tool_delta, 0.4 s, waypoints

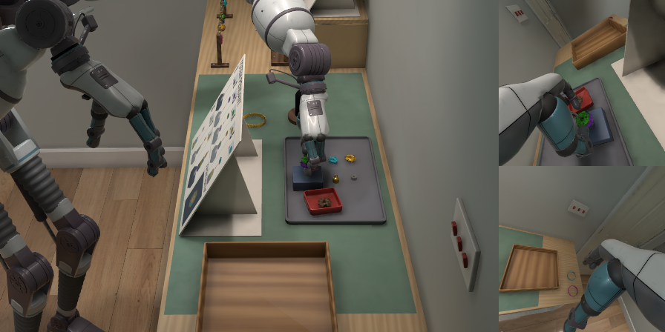R -232 730 1131, 0 100 0, 85 0 -52, 119, tips 21 -14 152, 30 130 154, 6 130 155. L 129 1079 1604, 0 100 0, -17 0 99, 23, tips 24 -27 133, 26 -88 135, 9 -54 90. Base. Camera 1150, -1 56 83, 100 2 0

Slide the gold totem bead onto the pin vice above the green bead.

Rt500500500 L500500493500500500503t500502500i499497500m500499503 B500500500
